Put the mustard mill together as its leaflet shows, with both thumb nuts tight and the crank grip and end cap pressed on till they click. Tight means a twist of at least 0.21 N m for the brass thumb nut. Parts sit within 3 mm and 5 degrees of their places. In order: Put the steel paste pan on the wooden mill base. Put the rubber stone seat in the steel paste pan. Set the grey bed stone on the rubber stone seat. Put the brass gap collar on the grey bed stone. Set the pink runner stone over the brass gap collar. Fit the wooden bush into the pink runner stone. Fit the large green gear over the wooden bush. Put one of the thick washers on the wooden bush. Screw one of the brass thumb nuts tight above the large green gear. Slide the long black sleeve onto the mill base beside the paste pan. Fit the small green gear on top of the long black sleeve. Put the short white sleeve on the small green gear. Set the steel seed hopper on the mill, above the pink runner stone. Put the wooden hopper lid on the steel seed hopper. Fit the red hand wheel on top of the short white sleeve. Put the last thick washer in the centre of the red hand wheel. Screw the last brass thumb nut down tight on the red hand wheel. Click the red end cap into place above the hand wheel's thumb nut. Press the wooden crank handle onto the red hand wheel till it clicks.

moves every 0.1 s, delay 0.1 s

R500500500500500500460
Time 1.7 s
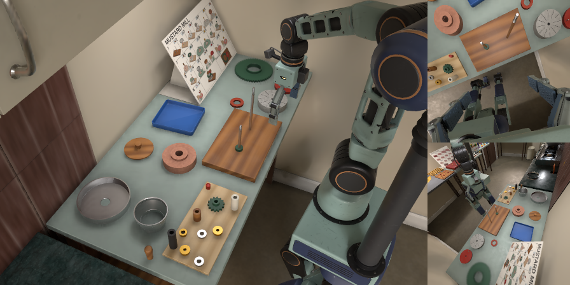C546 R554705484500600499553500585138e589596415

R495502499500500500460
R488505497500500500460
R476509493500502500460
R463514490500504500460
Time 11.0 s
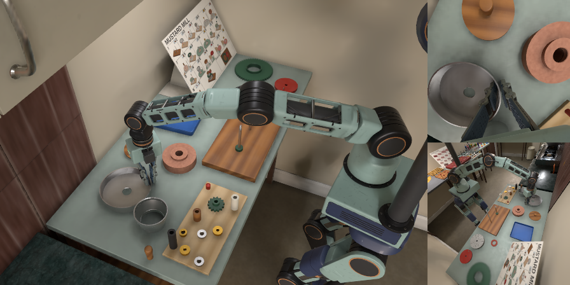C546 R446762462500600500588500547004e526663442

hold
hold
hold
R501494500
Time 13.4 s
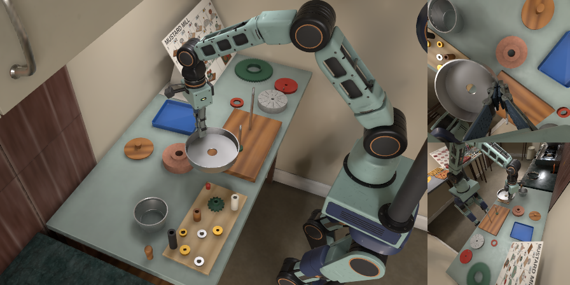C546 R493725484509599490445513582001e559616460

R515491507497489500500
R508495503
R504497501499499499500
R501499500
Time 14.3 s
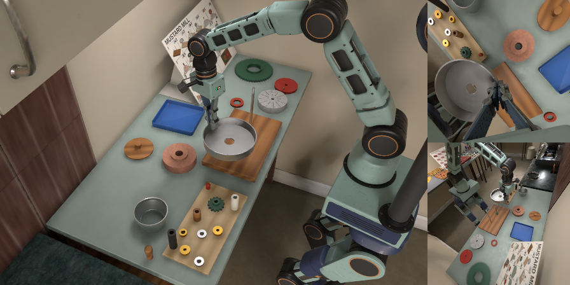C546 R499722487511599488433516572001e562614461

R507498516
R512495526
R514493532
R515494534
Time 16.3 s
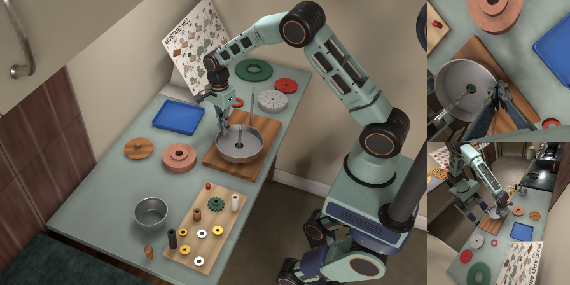C546 R509754512511599488433516572001e554629478

R500509500
R500506500
hold
hold
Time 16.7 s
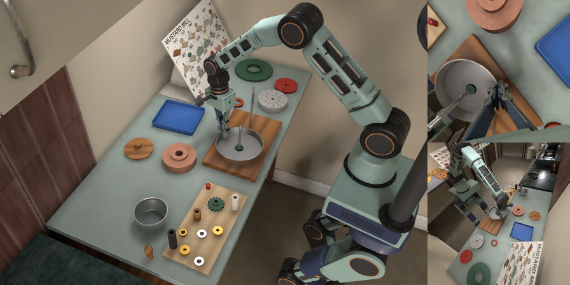C546 R509756512511599488433516572001e554630478

R500503500500500500514
hold
hold
hold
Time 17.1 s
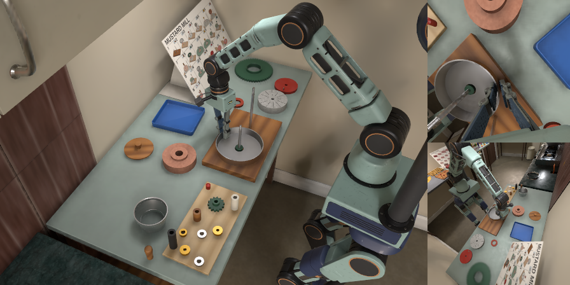C546 R509756512510599489433515573020e554630478

hold
hold
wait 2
R501495499
R501486500
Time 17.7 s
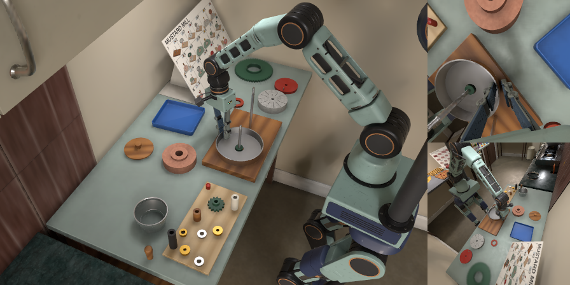C546 R509756512511599489433516572020e554629478

R501474504
R502467510500500500540
R506470523501500501540
R510478537502500502540
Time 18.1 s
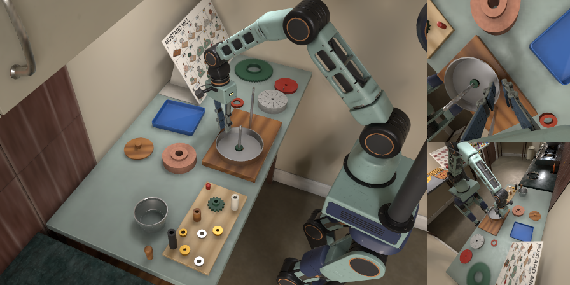C546 R510745515510599489433515572023e559624478

R512487546503500502540e508502513
R513494550503500503535e506507516
R513501550503500503500
R514505551504500503500
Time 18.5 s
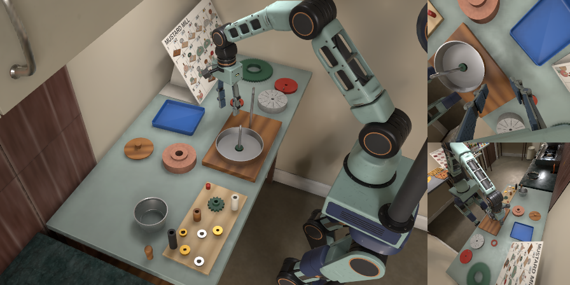C546 R515740535506600493432510573073e562627485

R513509551504500503500
R513513549504500503500
R512518547504500503500
R511521542503500502500
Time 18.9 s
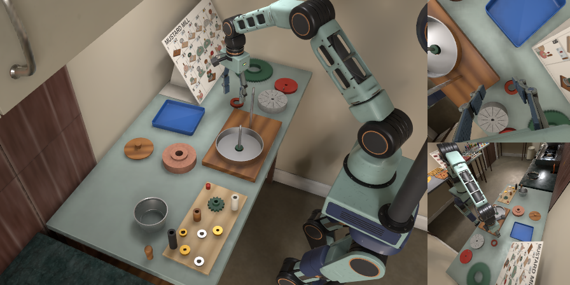C546 R521745557502600498432503573074e564635496

R507519527502500501500
R503516514502500501500
R500509505
R500504501
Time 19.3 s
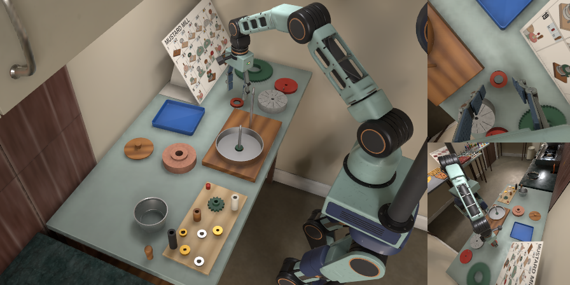C546 R523752567500600500432501573074e565641502

hold
R500501500
hold
hold
hold
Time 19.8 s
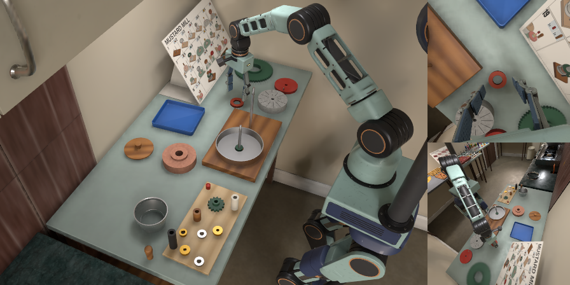C546 R523753567500600500432500573074e565641502

R501505498
R501510497
R500517498
R500520500
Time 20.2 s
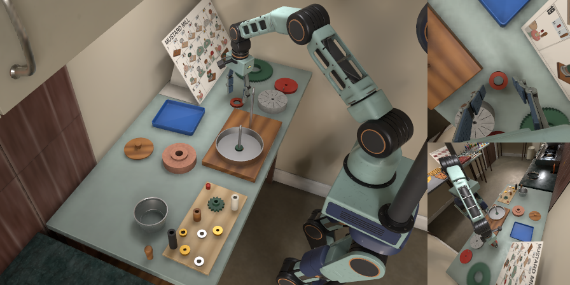C546 R524757566500600500432500573074e564643502

R500517500
R500512500
R500507500
hold
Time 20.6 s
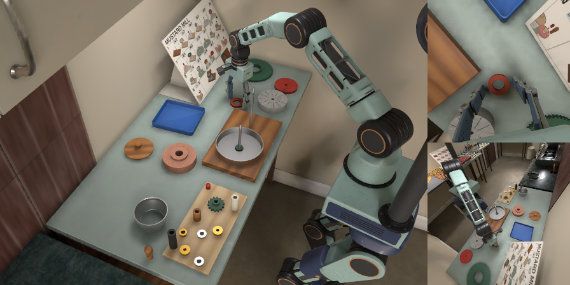C546 R523763567500600500432500573074e563646504

hold
R500500500500500500478
hold
hold
hold
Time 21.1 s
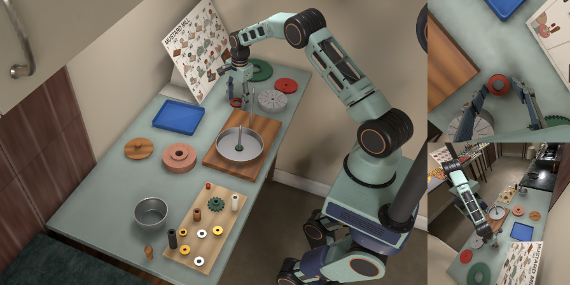C546 R524763567500600500432500573056e563646504

hold
hold
hold
hold
R500492500
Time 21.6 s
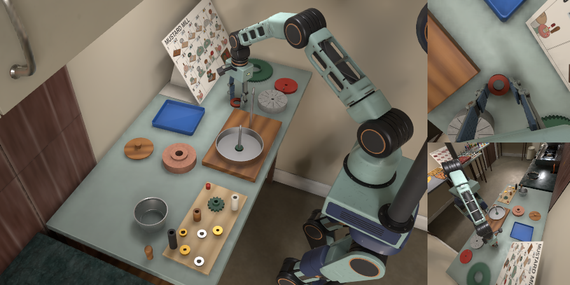C546 R524763567500600500432500573053e563646504

R500481499
R497468493
R493460486
R490458475
